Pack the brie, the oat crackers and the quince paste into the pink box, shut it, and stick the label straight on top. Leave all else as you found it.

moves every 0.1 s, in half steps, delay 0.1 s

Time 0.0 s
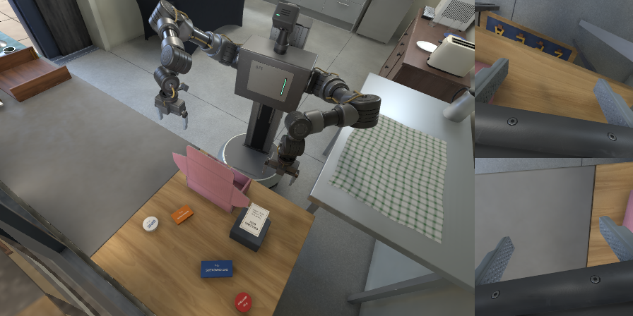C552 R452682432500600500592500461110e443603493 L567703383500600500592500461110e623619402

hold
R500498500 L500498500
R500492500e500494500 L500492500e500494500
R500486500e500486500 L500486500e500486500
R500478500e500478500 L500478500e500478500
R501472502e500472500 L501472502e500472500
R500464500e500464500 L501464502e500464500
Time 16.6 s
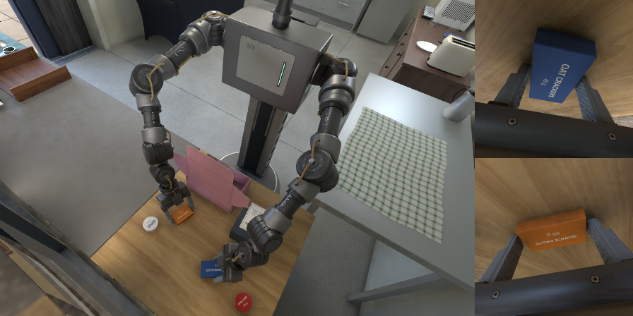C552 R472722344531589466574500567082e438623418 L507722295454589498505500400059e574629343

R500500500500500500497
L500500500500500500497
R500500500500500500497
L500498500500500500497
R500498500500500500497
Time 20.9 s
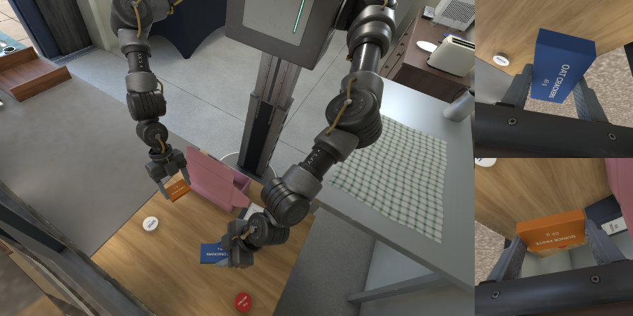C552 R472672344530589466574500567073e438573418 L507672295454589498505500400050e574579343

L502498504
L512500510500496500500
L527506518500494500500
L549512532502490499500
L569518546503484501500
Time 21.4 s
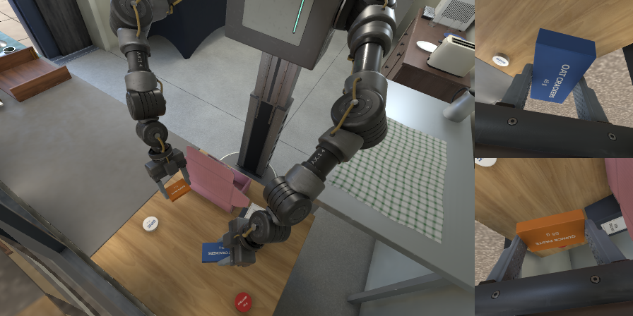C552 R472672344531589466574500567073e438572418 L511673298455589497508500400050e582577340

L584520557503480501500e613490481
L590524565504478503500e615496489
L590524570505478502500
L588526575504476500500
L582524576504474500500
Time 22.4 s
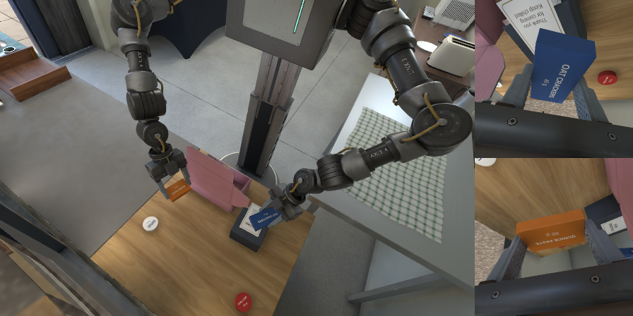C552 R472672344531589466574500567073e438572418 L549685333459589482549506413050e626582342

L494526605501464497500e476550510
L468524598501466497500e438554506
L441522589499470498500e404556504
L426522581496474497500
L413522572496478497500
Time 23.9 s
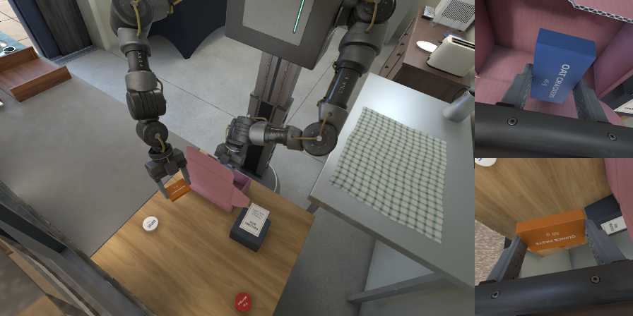C552 R472672344531589466574500567073e438572418 L507699377476589461585499447050e577622367

hold
L500500500
L500502500
L501516502
L501532502
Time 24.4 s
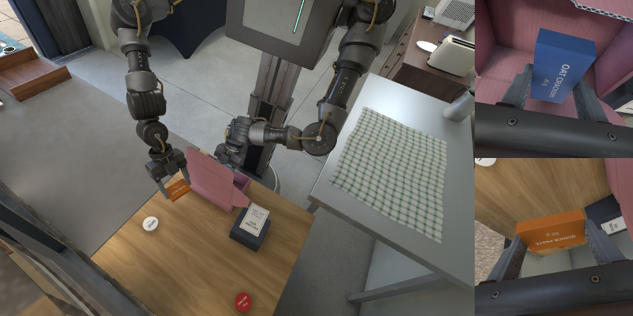C552 R472672344531589466574500567073e438572418 L507699377476589461584500446050e577622366

L501558502
L501572502e481500507
L503574501e479502512
L500560500e480504514
L500546500
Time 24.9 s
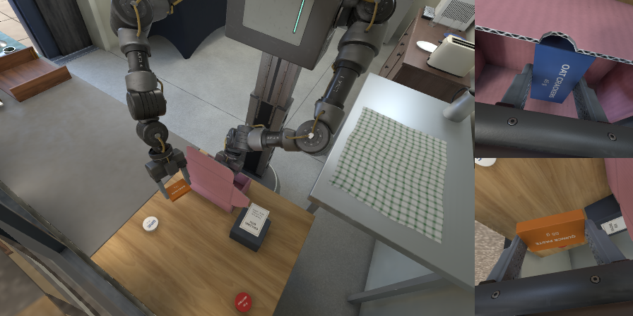C552 R472672344530589466574500567073e438572418 L508715377476589461585499447050e573622369

L501534502
L501520502
L501506502500500500514
hold
hold
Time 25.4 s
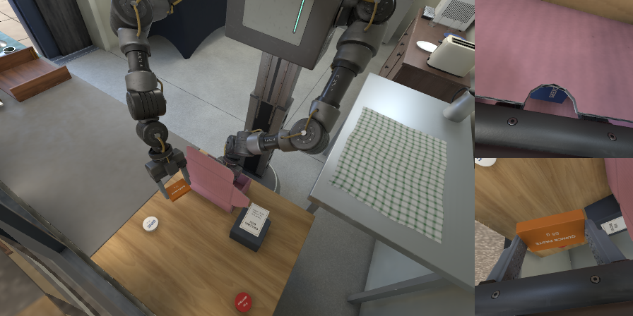C552 R472672344531589466574500567073e438572418 L507721377476589461584499446053e572623370

hold
hold
hold
R506486504499500503500 L500482500
R512468510497498504500 L500462500
R520442515496496506500 L500438500e516488479
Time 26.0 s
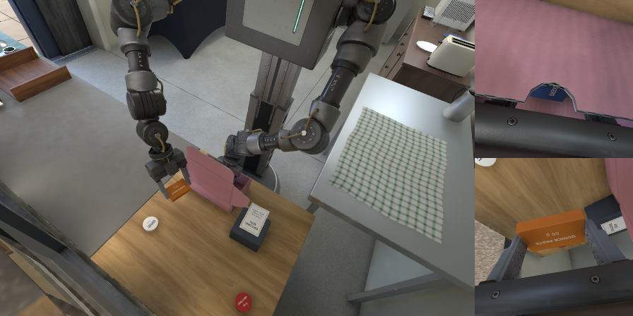C552 R473670345530589466574501567073e437570418 L507718378476589461584499447064e573623369

R528426520495496509500 L504422500e523490478
R536410525494494510500 L518414491e537492475
R543404533494494510500 L541420480502500499500e553496476
R550406538494494510500 L568434467504500498500e573494471
R556412542494492510500 L589448459503500496500e586488467
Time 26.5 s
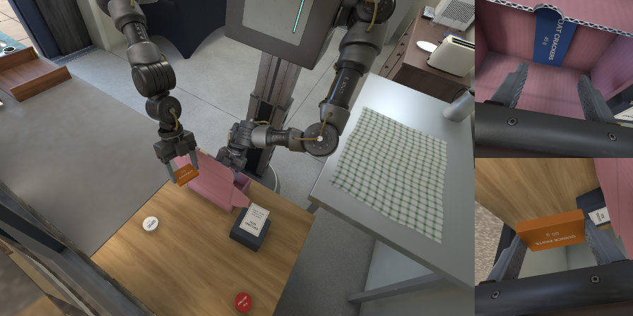C552 R480650351525589463571510570073e433552420 L513700375476589462584500446064e584621363

R563420547495490509500 L603460452503500496500e595476463
R570432553497490508500 L608468452505498496500e601468462
R580460559499490507500 L609476449505498497500e609460464
R583490562500488504500 L609482449505500496500e617456470
R581530556503488501500 L609490449505500496500e621454479
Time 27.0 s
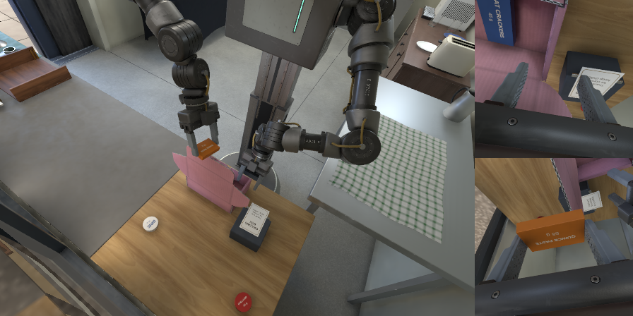C552 R497635364521590461564517575073e439539418 L538691364478591465585500447064e610613354

R571562545505490497500 L609496449506500495500e619452489
R558590532506492495500 L601502451507500496500e612454497
R547600519505492493500 L587502455505500497500e596458505
R537608513505492493500 L568500467504500498500
R530608507505494493500 L548498479504500498500
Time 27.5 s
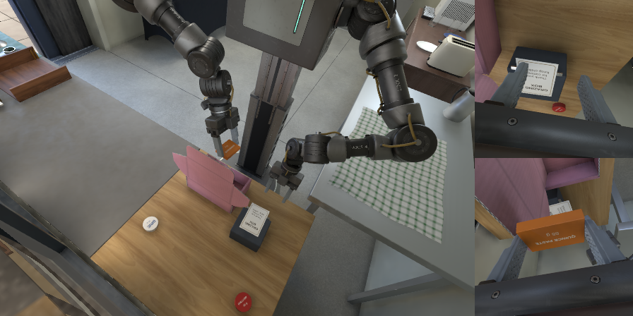C552 R513653372527590467558512580073e446557412 L563690352481593470585500447064e635602353

R524610504505494493500e519596498 L522500489
R519608498505496491500e516600506 L507500496
R514610493505496491500e514610515
R514610491505496493500
R514602491504496494500
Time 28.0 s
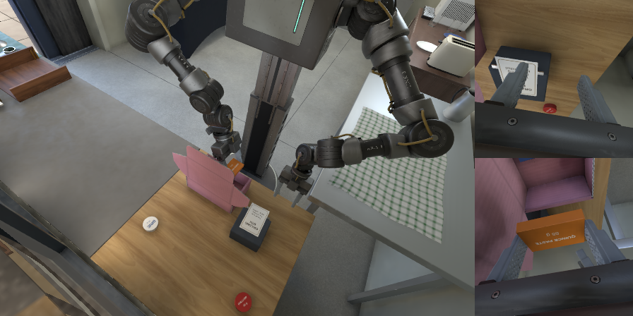C552 R519681372534590473555505583073e451582413 L567690350482594471584500446064e638600354

R512588492502496495500e524588522
R507566492502498495500
R503546496
R501520497
hold
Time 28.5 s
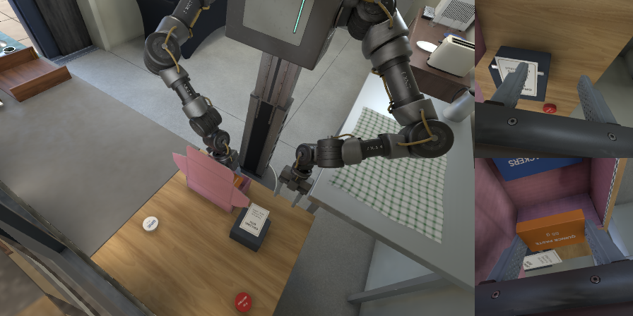C552 R521699370538589476553500585073e456597417 L567690350482594471585500447064e638600354

hold
hold
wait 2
R497500499
hold
hold
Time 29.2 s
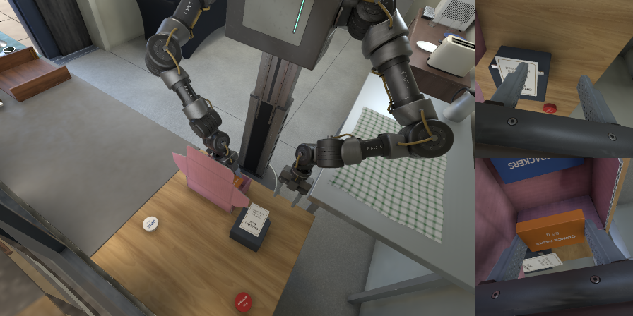C552 R521699370538589475554501584073e456597417 L567690350482594471585500447064e638601354

R500498500
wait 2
R501516502
R499536503
R500562504e526554521
R499574503e533564526
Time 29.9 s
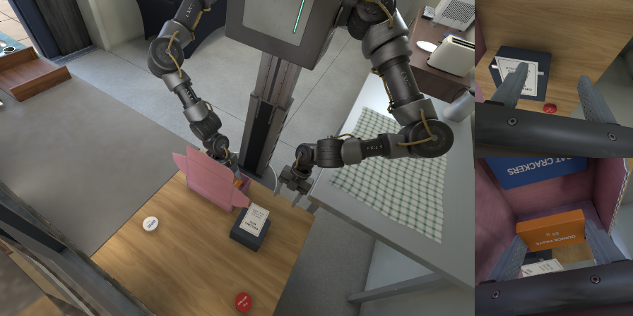C552 R521705370538589475553501585073e458602419 L567690350482594471585500447064e638600354

R499574503
R500562500
R500546500
R498534501
R498518501
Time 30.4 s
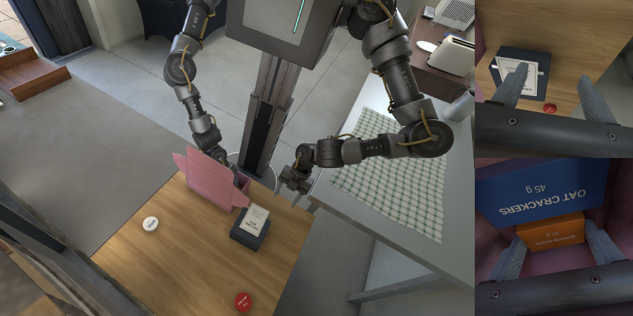C552 R521720370538589476553500585073e467613423 L567690350482594471585500447064e638600354

R500506500500500500514
hold
R500498500
hold
hold
hold
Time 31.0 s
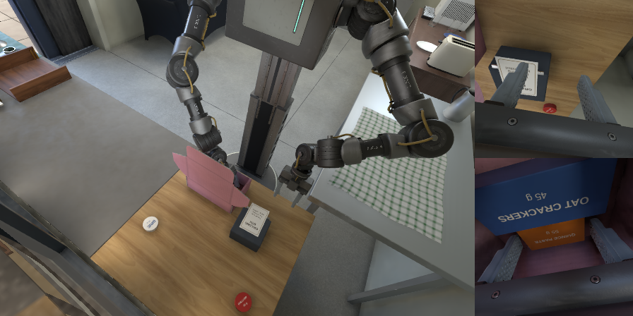C552 R521720371538589476553500585087e468614423 L567690350482594471585500447064e638600354

R500484500
R500464500
R500440500
R497424504500500500497
R485420514502502499500
R469428528502506499500
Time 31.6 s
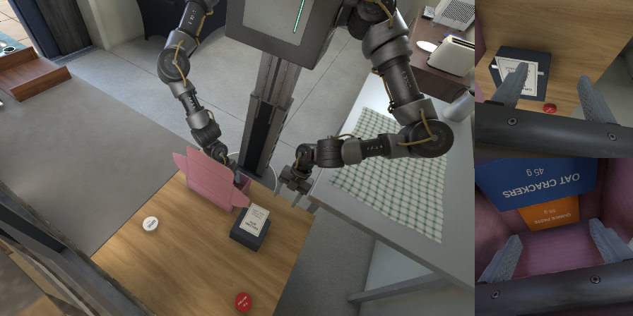C552 R520708371538589475554501584085e456604421 L567690350482594471585500447064e638600354

R449446550504508498497
R428460566505512497500
R415470572505514497497e398474556
R411474572505514497500e406472559
R408474567505516497500e409468564
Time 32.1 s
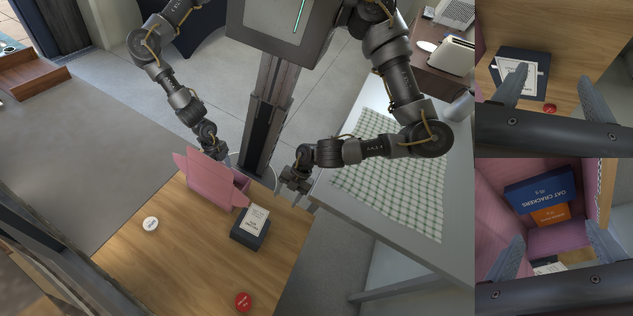C552 R505696385536590475561498579078e433597432 L567690350482594471585500447064e638600354

R405472560505518497500e413468569
R401474553505518497500e420468573
R395474545504520498500e426464576
R390474534504522498500
R387476519502526499500
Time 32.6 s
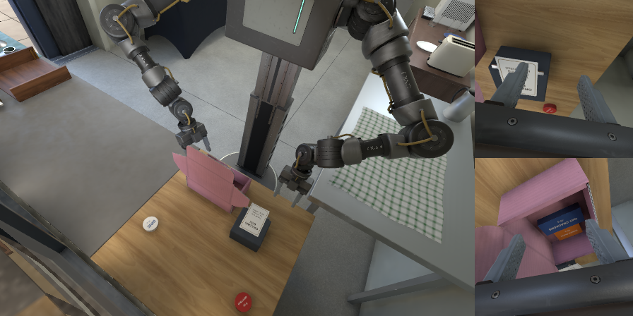C552 R480689398534590472573494568078e414589450 L567690350482594471585500447064e638600354

R386478500500528500500
R389480483498530501500
R392482457496532502500e481478525
R400486437495536503500e493484504
R417490416492536502500e506496484
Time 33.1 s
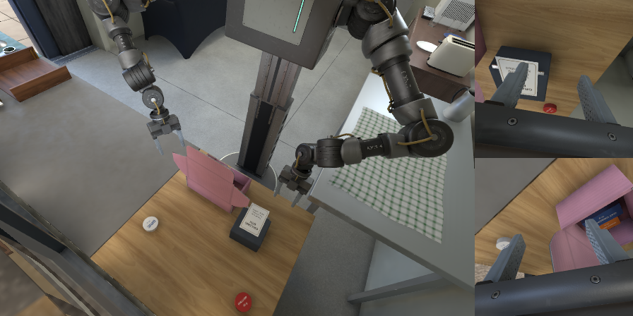C552 R452684394525590463588494547078e406583460 L567690350482594471585500447064e638600354

R436494400490536503500e516508470
R456496388487536502500e528518453
R474498383486534503500e537524444
R493498381486532503500e545528438
R507498381484532503500e554532433
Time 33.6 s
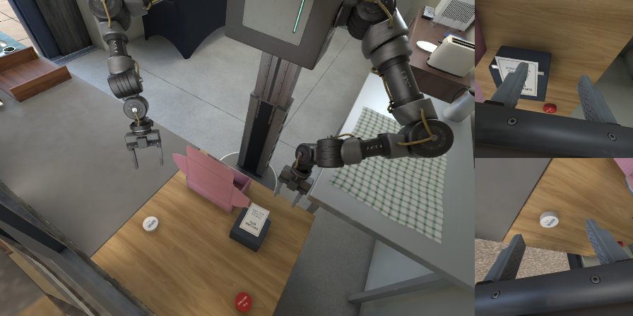C552 R439683369511586450598498519078e413587449 L567690350482594471585500447064e638600354

R518498391483528502500
R524500404485524501500
R522502427489518501500
R518500451492512502500
R510498475
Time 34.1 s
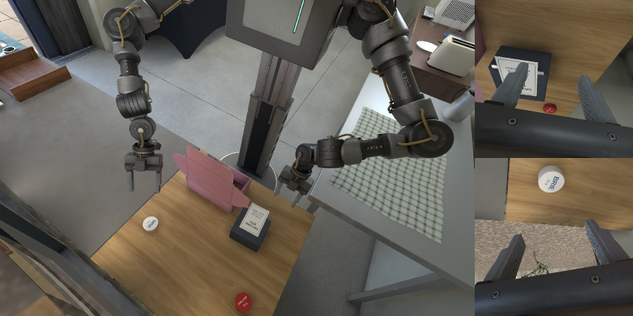C552 R443683345499580439600500499078e425594437 L567690350482594471585500447064e638600354

R505498491498502501500
hold
hold
hold
hold
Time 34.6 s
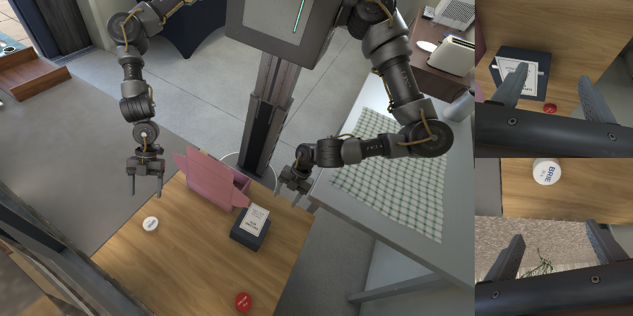C552 R444683343498579438600500497078e426594436 L567690350482594471585500447064e638600354

hold
R501502502
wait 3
R500504500 L500504500
R500514500e501512497 L500514500e496514497
R501532502e499528498 L500532500e496532497
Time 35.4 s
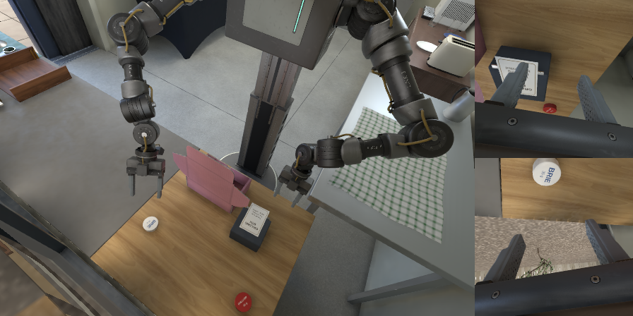C552 R444683343498579438600500497078e427595436 L567691350482594471585500447064e638601354

R501548502e499546498 L500546500e497546499
R499556498e504554500 L499556498e499554503
R499558498e506556499 L500558500e500554504
R502550499e502550499 L501552502e499550503
R500546500e500548500 L501548502e500548500
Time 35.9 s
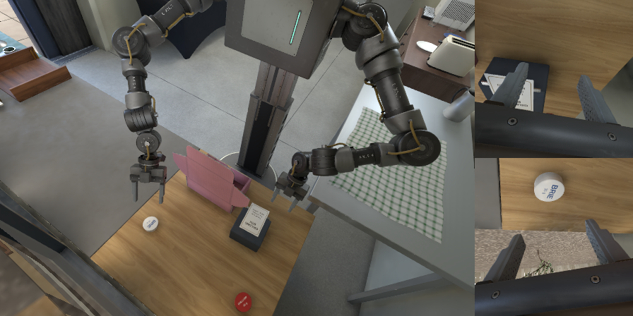C552 R444696343498579438600500497078e427607436 L567703350482594471585500447064e638614354

R500546500e500548500 L500546500e500548500
R498548501e498548501 L500546500e498548501
R500542500e496544502 L500540500e499546498
R500528500e494532501 L500528500e498536496
L500514500
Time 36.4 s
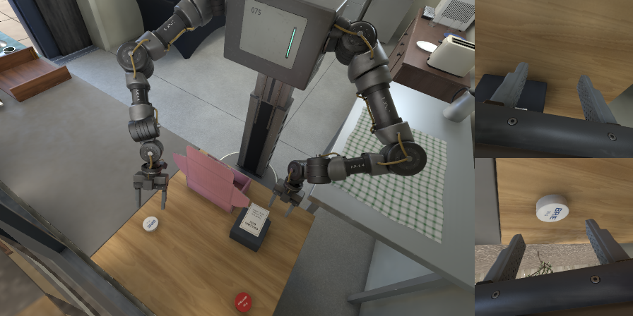C552 R444707343498579438600500497078e427618436 L567714350482594471585500447064e638625354

hold
hold
R501502502
hold
hold
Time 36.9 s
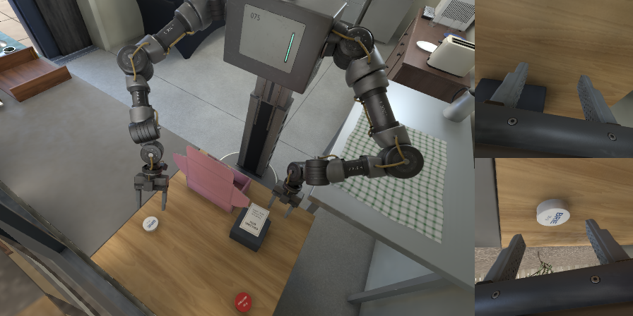C552 R444708343498579438600500497078e426619436 L567715350482594471585500447064e638625354

R500508496
R498518487
R498530477
R498540468499502498497
R499544465
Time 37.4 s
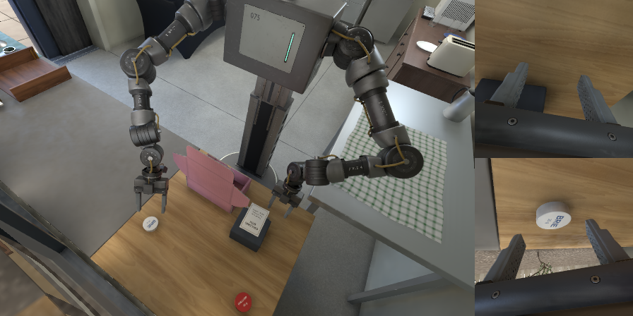C552 R444712340498579438600500497078e432623433 L567715350482594471585500447064e638625354

R498540468
R498532474501500502497
R499528480
R500518487500500500497
hold
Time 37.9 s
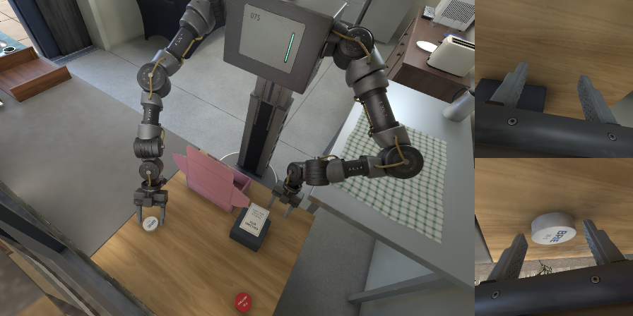C552 R444721333498579439600500497069e445629427 L567715350482594471585500447064e638625354

R499502498500500500497
hold
R500500500500500500497
hold
R500500500500500500497
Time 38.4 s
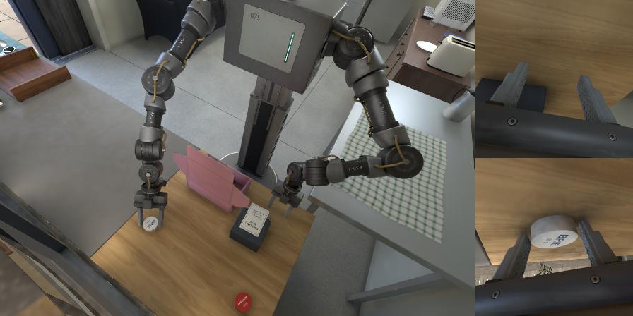C552 R443721333498579439600500497063e446629426 L567715350482594471585500447064e638625354

hold
R499500503500500500497
hold
R500500500500500500497
hold
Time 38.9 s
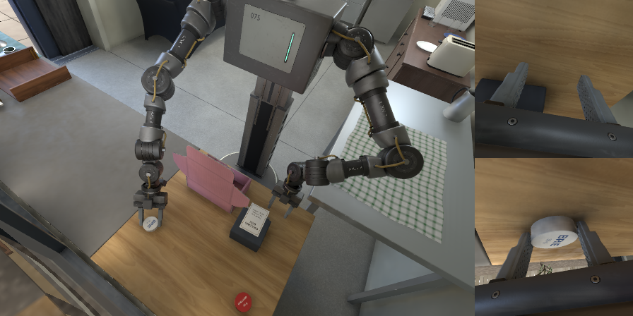C552 R443721333498579439600500497055e446629426 L567715350482594471585500447064e638625354

R500500500500500500497
hold
hold
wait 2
R500498500 L500498500
R500490500e499488498 L500490500e497490499
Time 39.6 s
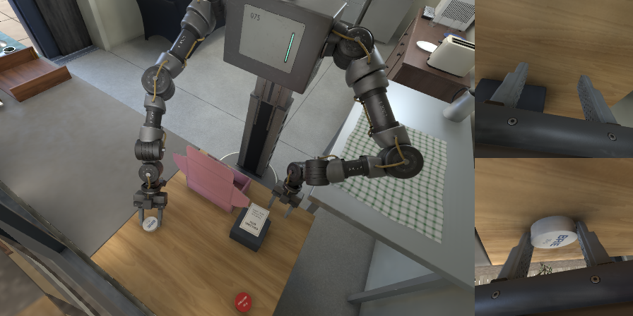C552 R443721333498579439600500497055e446629426 L567715350482594471585500447064e638625354

R500474500e499472498 L500474500e497476499
R500456500e496458500 L500458500e497460499
R501444502e490448503 L501444502e499452498
R501446502e492448502 L501446502e499452498
R500450500e498452501 L498452501e497454499
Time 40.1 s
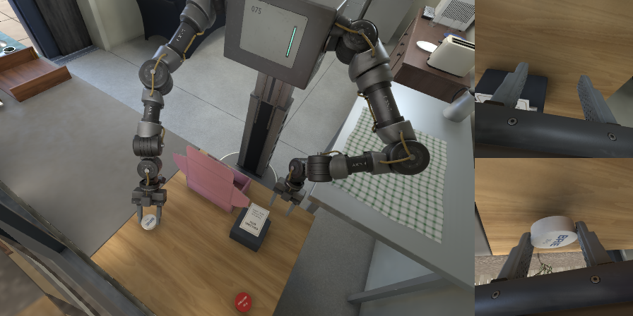C552 R443712333498579439600500497055e444619426 L567706350482594471585500447064e638616353

R500456500e500456500 L500458500e498456501
R502454499e500454500 L500454500e498456501
R500454500e498454501 L500454500e500456500
R500456500e500456500 L501456502e498458501
R498462501e504460500 L501462502e498460501
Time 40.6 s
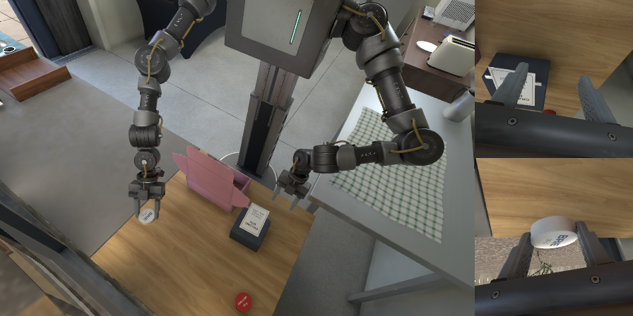C552 R443701333498579439600500497055e444608426 L567695350482594471585500447064e638605353

R500472500e514468497 L501472502e499464503
Re513482498 L500486500e500478504
hold
hold
hold
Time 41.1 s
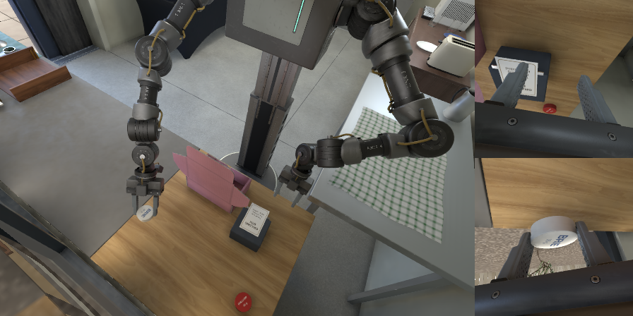C552 R444697333498579439600500497055e446604426 L567690350482594471585500447064e638600354

R498498501
L500498500500500500497
R498500510 L497492499499504498500
R494506523501496502500 L495480498498510496496
R487514546504490503500 L488460497496518495497
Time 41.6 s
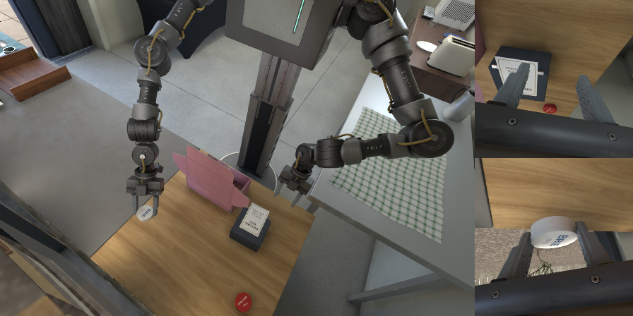C552 R443697334498579439600500497055e444604428 L567689350482594471584499445060e637599353

R480520568505486502500 L482442495495526494500
R477522589508482503500 L477434493494532492497
R477522604509478505500 L474434493494538492500
R485518612511474504500e428480562 L473442491495540494497
R493512613511472504500e433474559 L475452490498540496500
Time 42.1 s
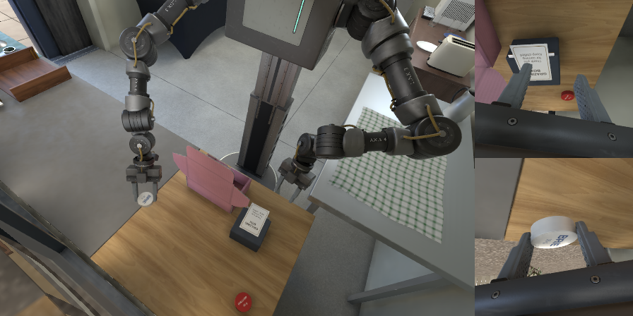C552 R438702354504582443599503511055e427602441 L562675348479594471567492426051e633592348

R504506614511472504500e438470555 L474460488501540497497
R515498613512470505500 L475470490502540499500
R530490612513468505500 L472478489503540501497
R543482606514466506500 L472486489504540503500
R562476595514464506500e473462518 L472492489504538505497
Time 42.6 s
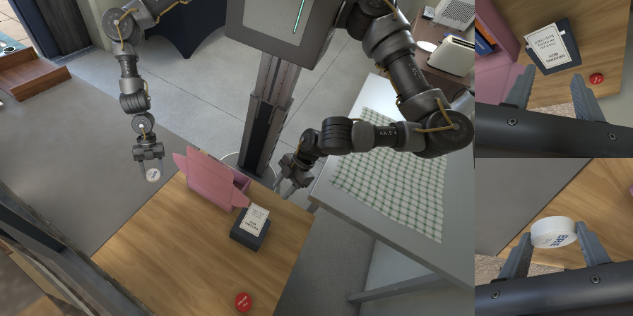C552 R442702381513588454593505536055e414594454 L555667345472594481537492408046e634587346

R574470579514464506500e484460499 L474498488506538508500
R588468562514464506500e498468479 L475506490509538509497
R600470545514464506500e510486471 L477512489510538511500
R607474523512466507500e527498451 L475514490509538514497
R610482506512468507500 L475516490508536516500
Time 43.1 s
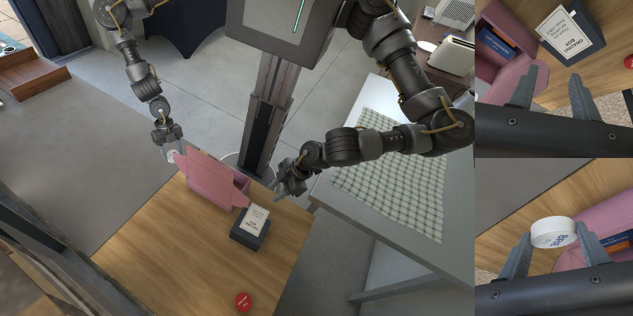C552 R462695398520593470578504563055e413588450 L549668343462592498506500400036e634587346

R611490486512468505500 L473518491509536518500
R609498469512470505500 L473518491510534520500
R597508457509474505500 L475520490508534521500
R583514455507480505500e585510423 L476518492507532523500
R564514462506484504500e573506440 L477518494508530525500
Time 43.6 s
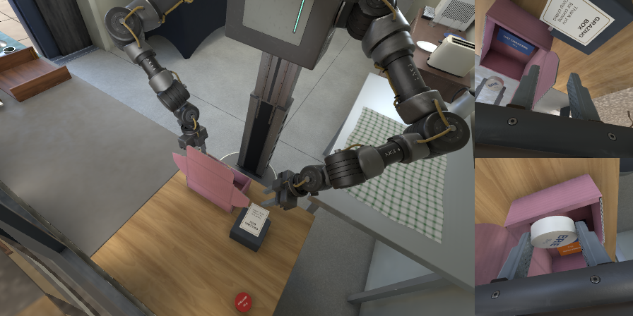C552 R488694393521596483560501580055e432590429 L542673340450585518475505403037e631591346

R544510472504488503500e555504458 L476516496508530525500
R523506484 L478514495506528526500
R510504493 L478510495505526524500
L482508495503520521500
L486504498503514514500
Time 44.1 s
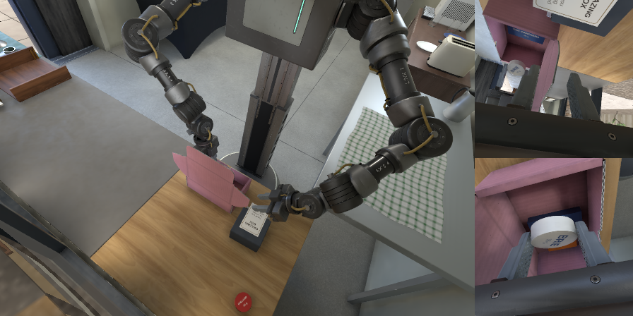C552 R496696387520597487554500584055e439591423 L537676339440571536451503413037e623595346

L495502498502508508500
L497500499502504504500
hold
hold
hold
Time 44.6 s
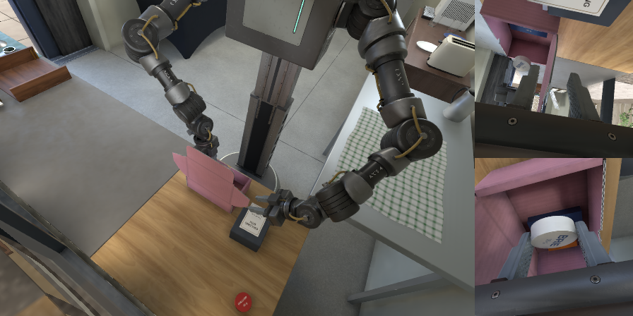C552 R496696387520597486554501584055e439591423 L535677338438567540447501415037e620595345

hold
R498514501
R496534502
R496558502
R496572502
R499574503
R498564501e529540506
